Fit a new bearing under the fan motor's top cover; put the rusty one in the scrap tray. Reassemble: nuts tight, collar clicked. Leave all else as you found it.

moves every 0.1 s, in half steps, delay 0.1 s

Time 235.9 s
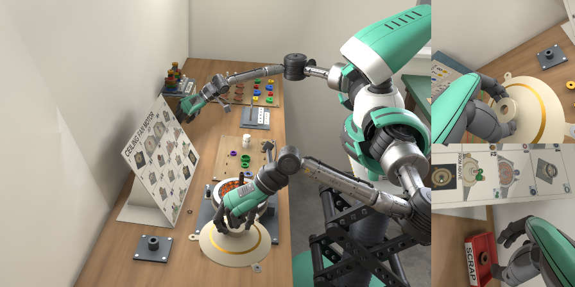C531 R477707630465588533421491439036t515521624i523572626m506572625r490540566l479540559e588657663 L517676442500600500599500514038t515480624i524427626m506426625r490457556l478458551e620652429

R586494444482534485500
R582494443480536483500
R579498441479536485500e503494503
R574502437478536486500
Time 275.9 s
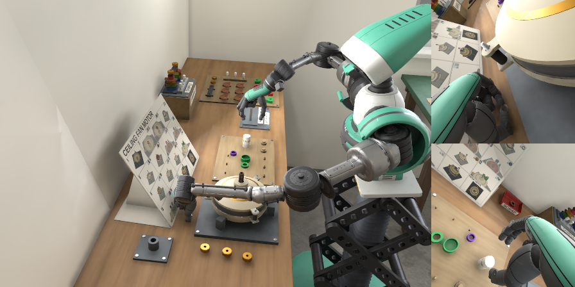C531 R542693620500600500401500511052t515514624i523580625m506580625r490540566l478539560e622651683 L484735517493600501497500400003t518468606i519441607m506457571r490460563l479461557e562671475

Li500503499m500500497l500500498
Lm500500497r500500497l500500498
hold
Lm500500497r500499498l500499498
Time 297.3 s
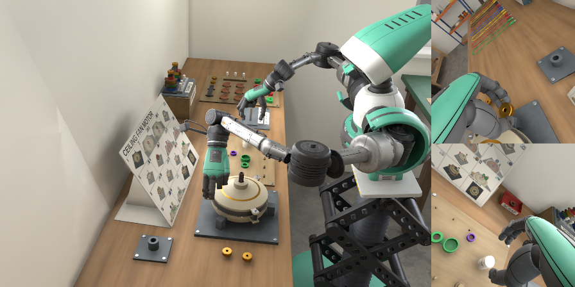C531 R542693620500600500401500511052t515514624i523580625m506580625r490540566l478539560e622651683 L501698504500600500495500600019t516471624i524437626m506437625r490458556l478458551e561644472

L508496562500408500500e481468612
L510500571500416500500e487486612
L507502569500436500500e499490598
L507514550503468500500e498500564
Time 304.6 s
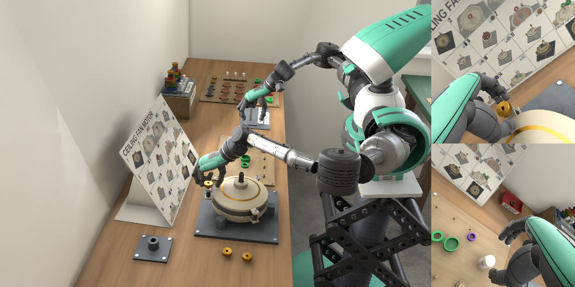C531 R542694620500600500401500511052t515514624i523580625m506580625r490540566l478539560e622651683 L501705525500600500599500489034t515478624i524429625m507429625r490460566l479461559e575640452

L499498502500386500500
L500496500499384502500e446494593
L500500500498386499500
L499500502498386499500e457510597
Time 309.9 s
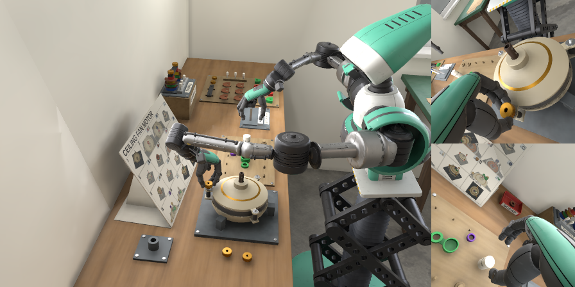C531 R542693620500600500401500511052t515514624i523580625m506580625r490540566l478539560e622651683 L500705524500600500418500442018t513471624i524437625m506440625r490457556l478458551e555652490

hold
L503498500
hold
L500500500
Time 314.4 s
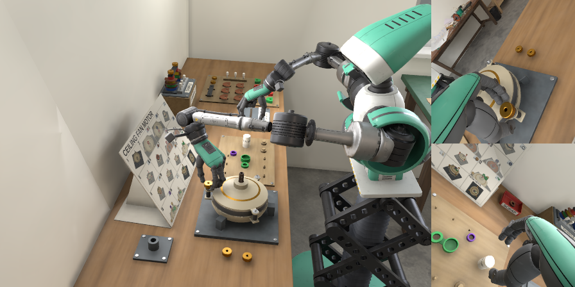C531 R542693620500600500401500511052t515514624i523580625m506580625r490540566l478539560e622651683 L500705524500600500424500565032t515477624i524430625m507429625r490460566l479461559e555644508

L501500498500504500500t500496500i500504500m500504500
L501500498500506500500t500496500i500504500m500504500
L500498500500514500500t500496500i500504500m500504500
L502498501500550500500t500501500i500502500m500504500e504464480
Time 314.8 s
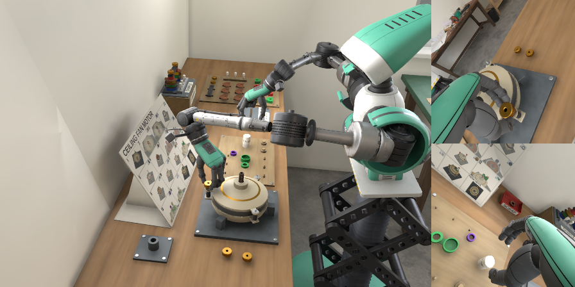C531 R542693620500600500401500511052t515514624i523580625m506580625r490540566l478539560e622651683 L500705524500600500426500567023t515473624i524435625m507435625r490460566l479461559e555644507

L503500500500588500500t500499500i500501500m499500500
L503500497500606500500t501492498i499505498m499503498r500500499l500499499
Re500498500 L501500498500610500500t502484496i499508498m500505498r500500497l501500498e516442440
L501500498498608499500t501481494i498510497m500507497l501500497
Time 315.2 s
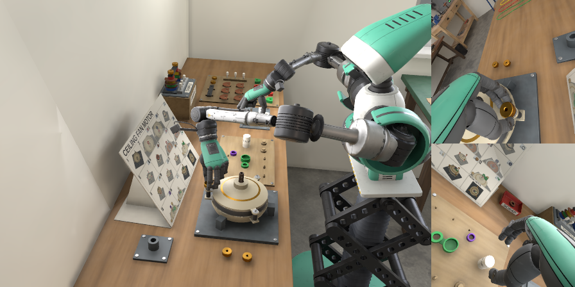C531 R542693620500600500401500511052t515514624i523580625m506580625r490540566l478539560e622651683 L500705524500600500472500596021t515473624i524435626m506437625r490460566l479461559e556635499

L501498498500608497500r500500497l501500497
L501498498500608497500i498511497m500507498r500500497e526482410
L501500498501610498500r500500497l500500498
L501500498501610498500r500500497l500500498e536512395
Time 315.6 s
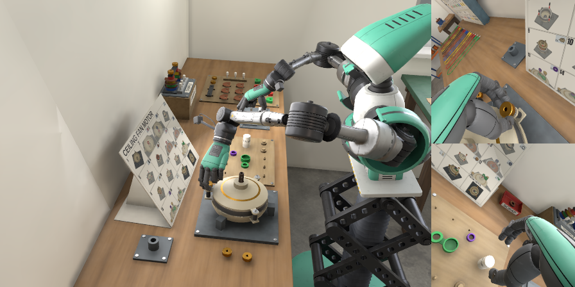C531 R542693621500600500401500511052t515514624i523580625m506580625r490540566l478539560e622650683 L500705524500600500551500586019t515471624i524435626m506438625r490460562l479461556e561627483

L501498498500608500500
L501500498500608500500m500507497r500499497l500499498
L503500500501608498500e546536414
L503500500501600498500
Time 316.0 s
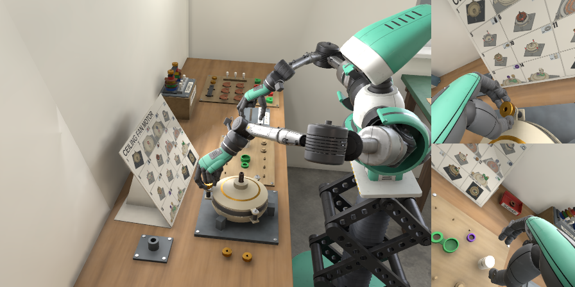C531 R542693620500600500401500511052t515514624i523580625m506580625r490540566l478539560e622651683 L500705524500600499598500522019t515470624i524435626m506438625r490460559l479461553e570630462

L503502500501592498500r499499499l500499499
L503502500500586497500
L502500501501580496500
L502500501503576497500t501484495m500509496r500499499l500499499
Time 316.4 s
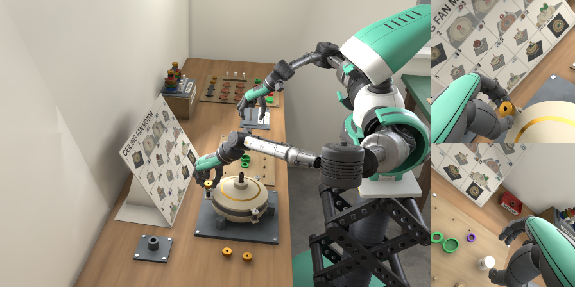C531 R542693620500600500401500511052t515514624i523580625m506580625r490540566l478539560e622651683 L500705524499600499588500453019t515470624i524435626m506437625r490459557l478459552e577636452

L503500503503578497500e491556498
L503500503500582497500e477574512
L502500501501588496500
L502500501501598496500
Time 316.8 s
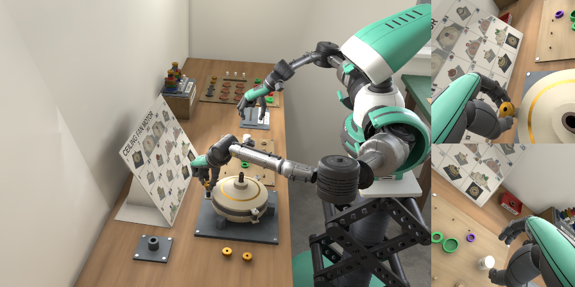C531 R542693620500600500401500511052t515514624i523580625m506580625r490540566l478539560e622650683 L499705524499600499547499412019t514470624i524435626m506437625r490458556l478458551e575647452

L503500503500608497500
L503500503501610498500e440514596
L502500501501610498500t503482495m499507498r500499499
L503500500500610500500e447496628
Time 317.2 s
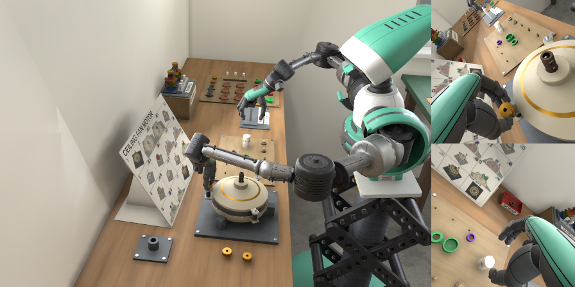C531 R542693620500600500401500511052t515514624i523580625m506580625r490540566l478539560e622651683 L499705524500600500473500404019t514471624i524436626m507438624r490458556l478458551e563653466

L503498500498600499500
L503498500498560499500
L503498500497522500500
hold
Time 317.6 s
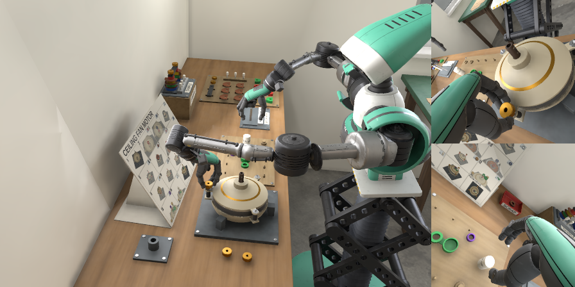C531 R542694621500600500401500511052t515514624i523580625m506580625r490540566l478539560e622650683 L500705524500600501420501440019t515472624i523436626m506439625r490457556l478458551e556653490

hold
L501500498500488500500t501489497i499506498m500503499
L501500498500478500500t500497500i500502500m500501500
L501500498500462500500t501501500i500499500m500499500
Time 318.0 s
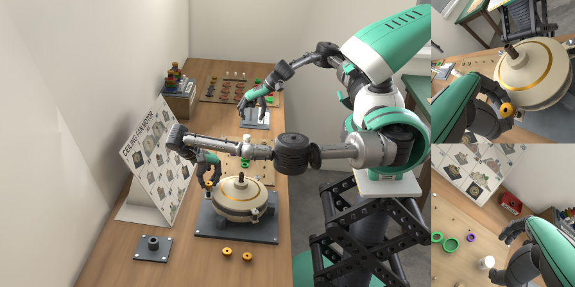C531 R542693620500600500401500511052t515514624i523580625m506580625r490540566l478539560e622650683 L500705524500600500420500440019t514472624i523436626m505439625r490457556l478458551e556653489

L501500498499446502500t501501500i500498500m500499500e518494429
L503500497499420502500t502501500i500497500m500498500
L503500497500398503500t501502500i500497500m500497500
L504500498502388501500t501505500i500494500m500492500r500501502l500501501e561488384
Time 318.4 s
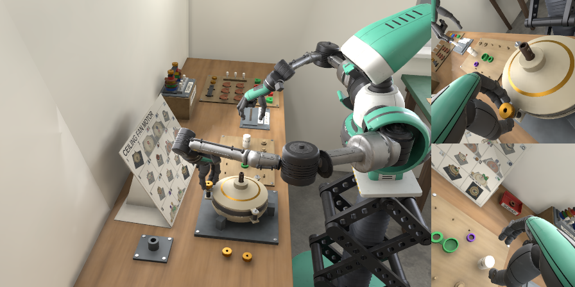C531 R542693621500600500401500511052t515514624i523580625m506580625r490540566l478539560e622650683 L500705524500600499450499413024t514474625i524434626m505437625r490457556l478458551e560652474

L504498498502386501500m500492500r500501504l500502504
L503498500502394501500t501502500i500497500m501494500r500503504l501503504e557472425
L500496503503406503500m501498500r500501505l501501505
L502498501503414503500e530464470
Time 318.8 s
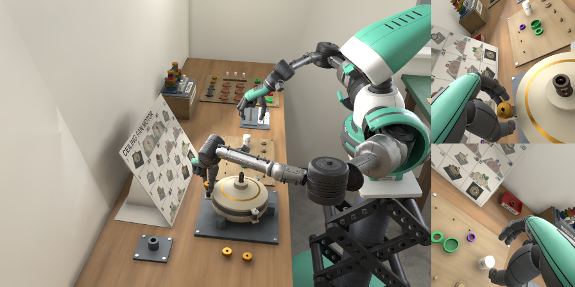C531 R542693620500600500401500511052t515514624i523580625m506580625r490540566l478539560e622651683 L500706524501600498529498404035t515479625i524429626m506428625r490459559l478460554e572648454

L500500500502418501500m500501500r500500502l500500503
L500498500500420503500r500500502
L502498501500418500500r500500502l500500502e502486501
L499498502502412501500r500500502
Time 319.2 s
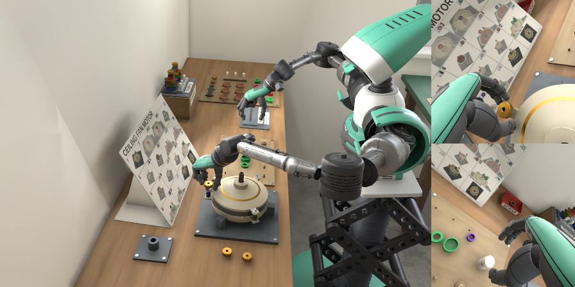C531 R542693620500600500401500511052t515514624i523580625m506580625r490540566l478539560e622650683 L500706524500600500579500438034t515478625i524429626m506428625r490460563l478461558e577641450

L499500502500406503500r500500502
L499500502499398502500
L499500502500390500500e450490565
L499498502500386500500
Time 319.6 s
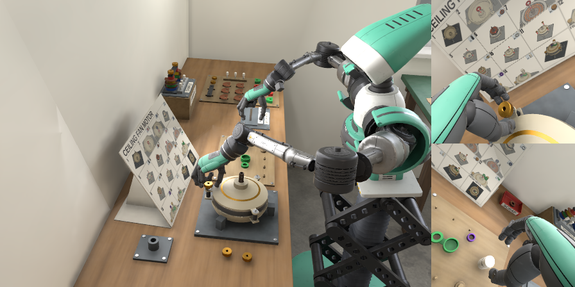C531 R542693620500600500401500511052t515514624i523580625m506580625r490540566l478539560e622650683 L500705524500600500600500502034t515477625i524429626m506429625r490460565l478461559e572640455

L497498500497384500500e447496591
L500500500498384499500e450500599
L502500501498386499500
L502502501498386499500e466516597
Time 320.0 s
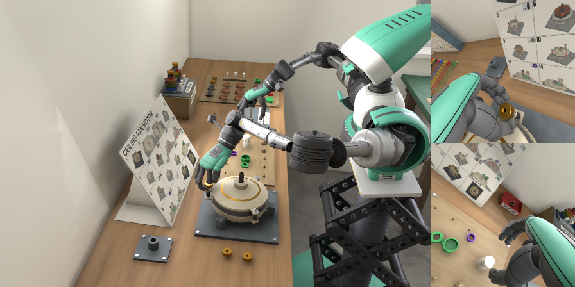C531 R542693620500600500401500511052t515514624i523580625m506580625r490540566l478539560e622650683 L500705524499600501565500576034t515478625i524429626m506429625r490460566l478461559e561639473

L502500501498386499500e476498600
L503500500500386497500e483486604
L500498500500386500500e491502592
L502498501500386500500
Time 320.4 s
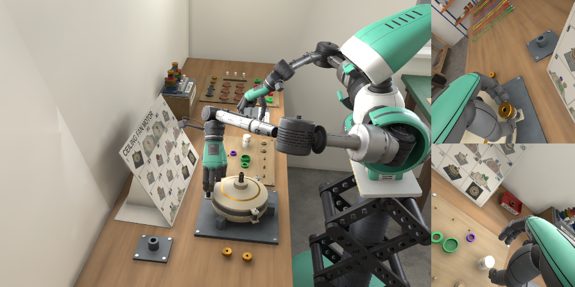C531 R542693620500600500401500511052t515514624i523580625m506580625r490540566l478539560e622650683 L500706524500600500486500599034t515478625i524429626m506429625r490460566l478461559e556639494

L503500500500394500500e495534569
L501500498500434500500
hold
hold
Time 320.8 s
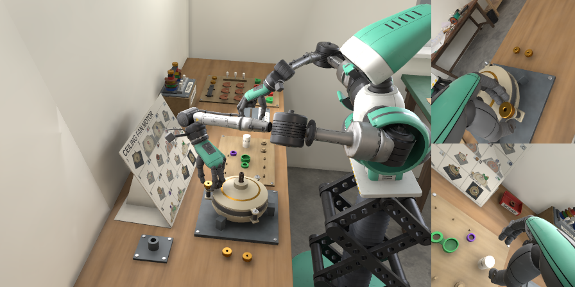C531 R542693620500600500401500511052t515514624i523580625m506580625r490540566l478539560e622651683 L500705525500600500425500566034t515478625i524429626m506429625r490460566l478461559e555644507

L501500498500500500500
hold
Lt500496500i500504500m500503500
L500500500500502500500t500494500i500506500m500505500
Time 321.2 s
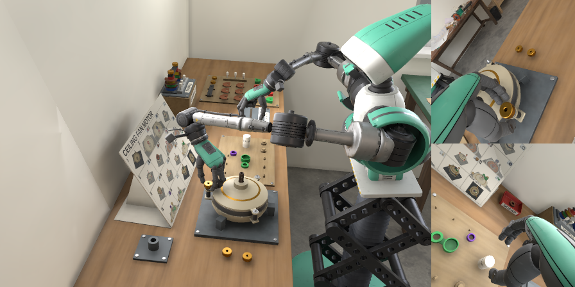C531 R542693620500600500401500511052t515514624i523580625m506580625r490540566l478539560e622651683 L500705524500600500424500564034t515478625i524429626m506429625r490460566l478461559e555645508

L500498500t500494500i500506500m500505500
L500498500500502500500t500495500i500506500m500505500
L500498500500504500500t500495500i500506500m500505500
L500500500500506500500t500500499i500501499m500505500
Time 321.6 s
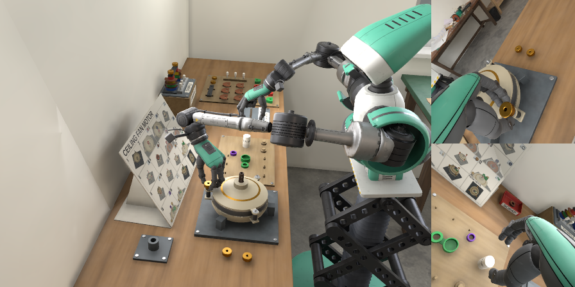C531 R542693620500600500401500511052t515514624i523580625m506580625r490540566l478539560e622651683 L500705525500600500424500565023t515472625i524434626m506434625r490460566l478461559e555645508

L501500498500514500500m500502500
L501500498500550500500t500491497i499507498m500503498e504462477
L500500500500588500500t501484496i499510498m500504498r500500497l501500497
L501498498500606500500t501483496i499511498m500505498
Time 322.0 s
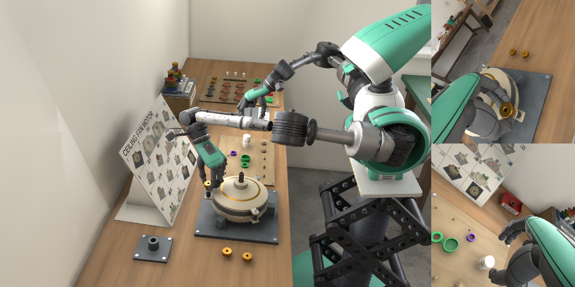C531 R542693620500600500401500511052t515514624i523580625m506580625r490540566l478539560e622650683 L500706525500600500437500578021t516472624i524435625m506437625r490460566l478461559e555641505

L501498498501610498500t502482495i498511497m500506497r500500497e515442439
L501500498500608497500t502481495i498512497m500508497r500500497l501499498
L503500497498608499500t503480494i498512496l501499498
L501500498500608500500r500500497l500499498e525486408
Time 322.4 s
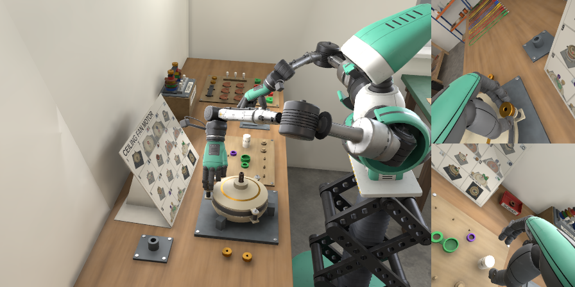C531 R542693620500600500401500511052t515514624i523580625m506580625r490540566l478539560e622650683 L500705524500600500513500599019t515471624i524436626m506437625r490460562l479460556e559629492

L501500498501608498500m499507497r500500497l500500498
L501500498501610498500e535514396
L501500498498610499500r500499498l500499498
L501500498500608500500
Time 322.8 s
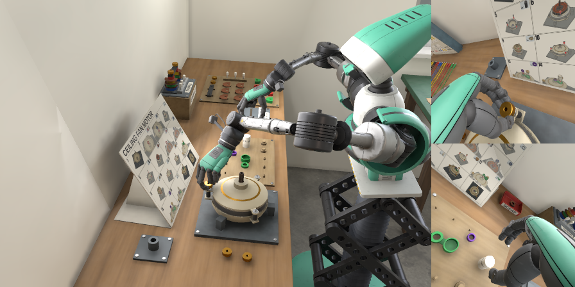C531 R542693620500600500401500511052t515514624i523580625m506580625r490540566l478539560e622651683 L500705524500600500581500558018t515470624i524436626m506438625r490460559l479460553e565628472

L503500500501606498500e545538415
L503500500501600498500i498513496r499499499l500499499
L503502500500592497500
L502502501500586497500
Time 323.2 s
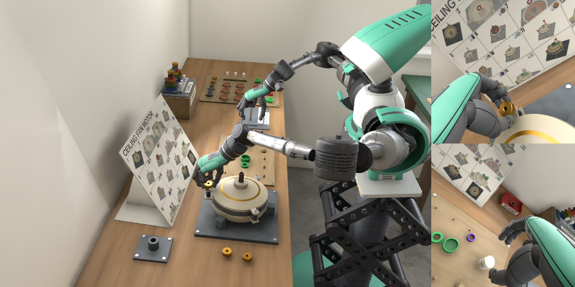C531 R542693620500600500401500511052t515514624i523580625m506580625r490540566l478539560e622651683 L500705524500600500599500484018t515469624i525435626m506437625r490458557l478458552e574634455

L502502501501580498500i497514496r500499499
L502502501501576498500
L500500503503578497500e489554501
L500500503501584496500e481572510
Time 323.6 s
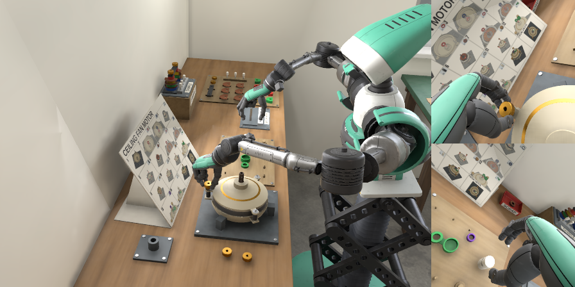C531 R542693620500600500401500511052t515514624i523580625m506580625r490540566l478539560e622650683 L500705524499600499572500430018t515469624i524435626m506437625r490457556l478458551e577639451

L502502501501590498500
L503502503501598498500
L503500503498606499500
L500500503498610499500
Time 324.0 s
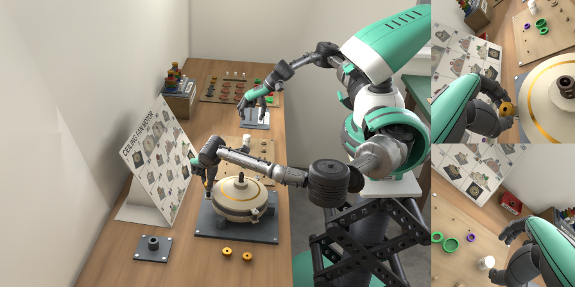C531 R542693620500600500401500511052t515514624i523580625m506580625r490540566l478539560e622651683 L499705524500600500514500401018t514470624i524436626m506438625r490457556l478458551e570651457

L500500503500612500500e442504616
L502502501500612500500
L504500501498600499500e462490630
L504498501496560499500
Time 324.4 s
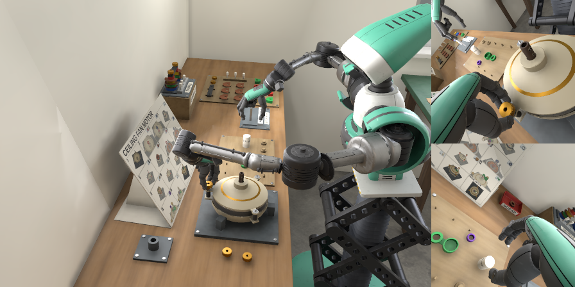C531 R542693620500600500401500511052t515514624i523580625m506580625r490540566l478539560e622650683 L499706524499600501437501422018t515470624i524436626m506438625r490457556l478458551e558654480

hold
L501498498497504500500
hold
hold
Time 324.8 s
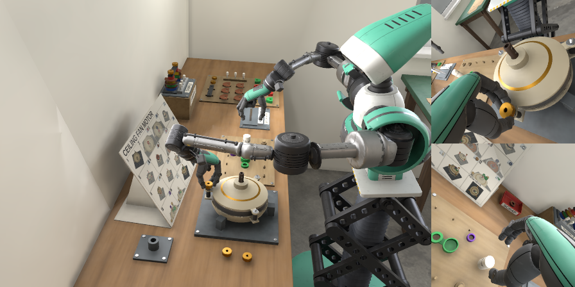C531 R542693620500600500401500511052t515514624i523580625m506580625r490540566l478539560e622650683 L500706524500600501419501442018t515472625i524437626m506439624r490457556l478458551e555652491

L502498501500500500500
hold
hold
hold
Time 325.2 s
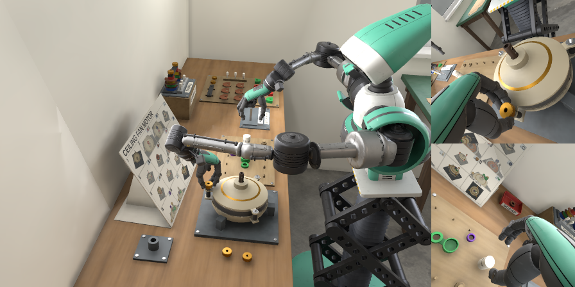C531 R542693620500600500401500511052t515514624i523580625m506580625r490540566l478539560e622650683 L500706524501600502418502442018t515472625i524437626m506439624r490457556l478458551e555653491

L503498500496490502500t502483495i499509497m500504498
L501500498496478502500t501493498i499503499m500501499
L501500498496462502500t501500500i500499500m500499500
L501500498499444502500t501501500i500498500m500499500
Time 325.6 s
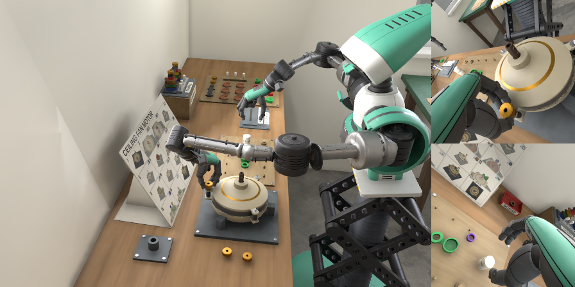C531 R542693620500600500401500511052t515514624i523580625m506580625r490540566l478539560e622650683 L500706524500600501423501436019t514472625i524437626m506439624r490457556l478458551e556653488

L501500496499420502500t501501500i500498500m500498500e534496398
L502500494499398502500t502501500i500497500m500497500
L503498497499386502500t502503500i500494500m500495500r500500501l500500501e560484385
L503498500500384503500t501504500i500493500m500492500r500500503l500502503
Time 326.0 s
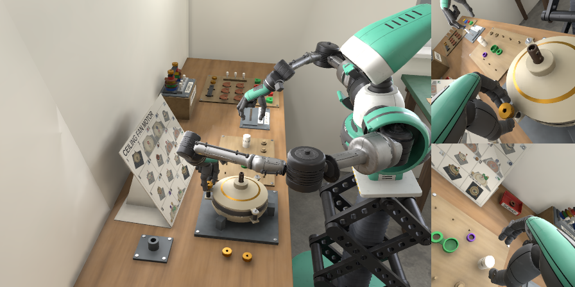C531 R542693620500600500401500511052t515514624i523580625m506580625r490540566l478539560e622650683 L500706524500600499468499405024t515475625i524435626m506436625r490457556l478458551e563652468

L503498500502394501500t500503500i500495500r500501503l501503504e557470425
L500498500502404501500t500501500m500496501r500502506l500501504
L500498500500412503500m500500501r500502505l500500503
L502500501500418503500r500500504l500500503e520466483
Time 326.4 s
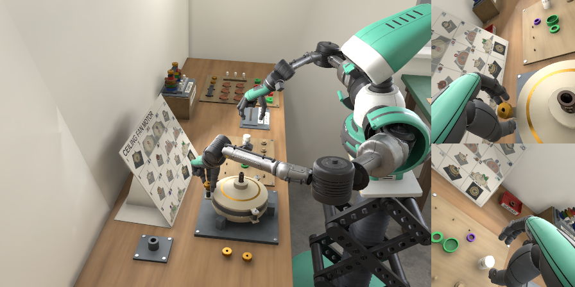C531 R542693620500600500401500511052t515514624i523580625m506580625r490540566l478539560e622650683 L500706524501600499544499410035t515478625i524428626m506428625r490459560l478460555e574647452

L500498500500420503500r500500502
L500500500502418501500r500500502e500488503
L500498503502414501500t501500500l501500501
L500500503500408500500
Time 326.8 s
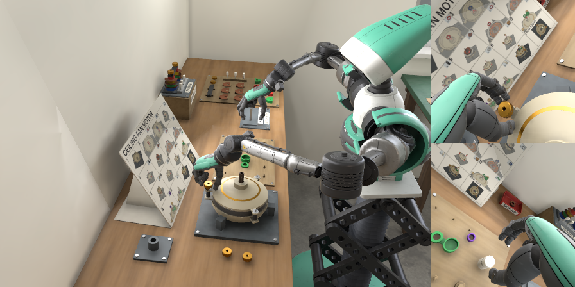C531 R542693620500600500401500511052t515514624i523580625m506580625r490540566l478539560e622651683 L500705524500600500587500451034t514477625i524428626m506429626r490459565l478460558e577641450

L499500502499398502500r500500501
L499500502499390502500t501501500l500501501e452490564
L499500502499386502500
L497500500499384502500e447496591
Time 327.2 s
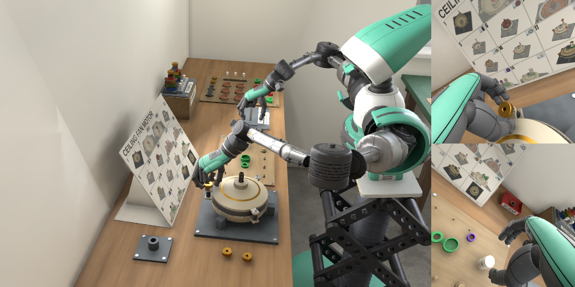C531 R542693620500600500401500511052t515514624i523580625m506580625r490540566l478539560e622651683 L500706524500600501597500522034t515477625i524428626m506429626r490460566l479461559e569639459

L500500500498384499500
L502498501498386499500e459508599
L503502503500386497500e466510599
L502502501500384497500e476500600
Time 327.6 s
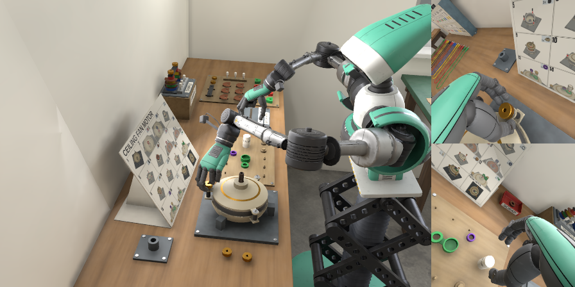C531 R542693620500600500401500511052t515514624i523580625m506580625r490540566l478539560e622650683 L500706524499600501548500588034t515478624i524428626m506429626r490460566l478461560e559640478

L503502500498386499500e485492599
L500496500497386500500e491506592
L500496500500386500500
L503502500500396500500e497532568
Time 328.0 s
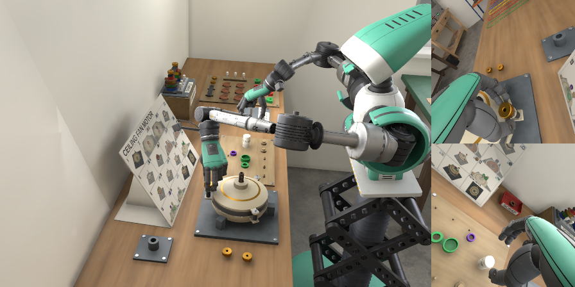C531 R542693620500600500401500511052t515514624i523580625m506580625r490540566l478539560e622650683 L500705524500600500464500593034t515478624i524428626m506429626r490460566l478461560e555640498

L501500498500436500500
L499496502502476501500
hold
hold
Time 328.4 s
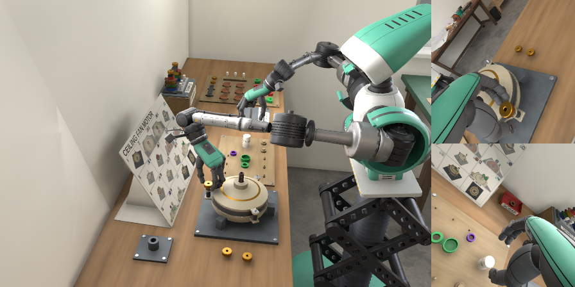C531 R542693620500600500401500511052t515514624i523580625m506580625r490540566l478539560e622650683 L500706525500600500424500564034t515478624i524428626m506429626r490460566l478461560e555645508

L500498497500502500500t500497500i500504500m500504500
L500498497500504500500t500495500i500506500m500506500
L501498498t500495500i500506500
L503498500500502500500t500495500i500506500m500506500
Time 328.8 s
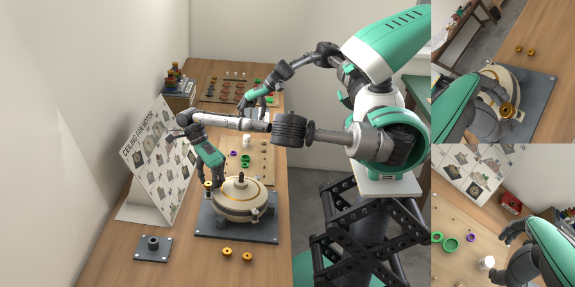C531 R542693620500600500401500511052t515514624i523580625m506580625r490540566l478539560e622650683 L500706524500600500424500565028t515475624i524432626m506432626r490460566l478461560e555645507

L501498498500506500500t499500500i500506500m500506500
L501498498500516500500i500506500m500506500e501482496
L503498500500550500500t500494499i499504499m500503499
L502498501500588500500t502480495i498508497m500507496r500500498l501499498
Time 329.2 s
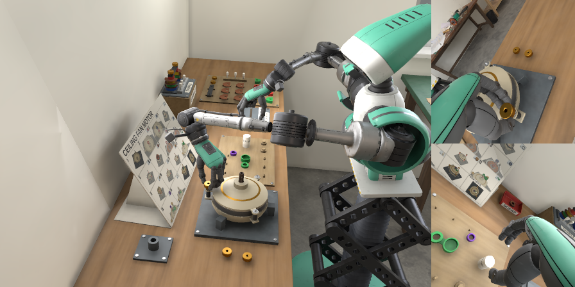C531 R542693620500600500401500511052t515514624i523580625m506580625r490540566l478539560e622650683 L500705524500600500428500570022t515475625i524437626m506438626r490460566l478461560e555643506

L501500498500606500500t503470489i497514494m500511493r500500497
L501500498500608500500t503468487i497517493m500513493l501500497e516442440
L500498497500608500500i497518493r500500497l500500497
L501498496498610499500m499513494r500500497
